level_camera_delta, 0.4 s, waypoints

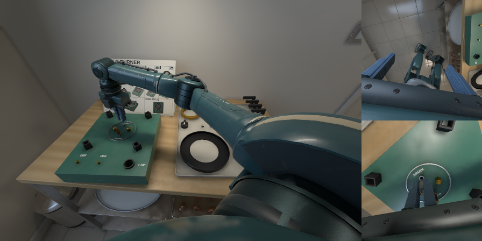R -256 367 458, -1 100 0, 92 1 -40, 10. L -373 124 -38, -1 100 0, 49 0 87, 110. Base. Head -41 40. Camera 1334, 0 64 77, 100 0 0

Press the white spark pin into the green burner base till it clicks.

R501505501500500500490 L500501500 B500500500
